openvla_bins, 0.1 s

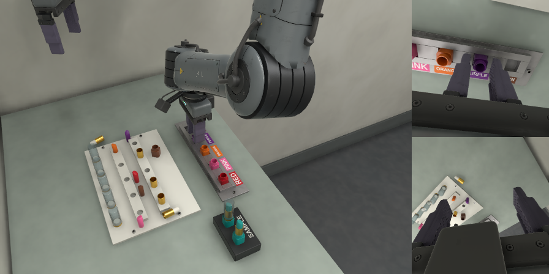R -334 -238 849, 1 73 69, 11 -68 72, 94. L -25 -10 930, 1 73 69, -42 -62 67, 30. Base. Camera 668, -1 -73 -69

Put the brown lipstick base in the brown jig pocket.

128 128 128 128 128 128 255 116 128 121 128 140 139 81 128 128 128
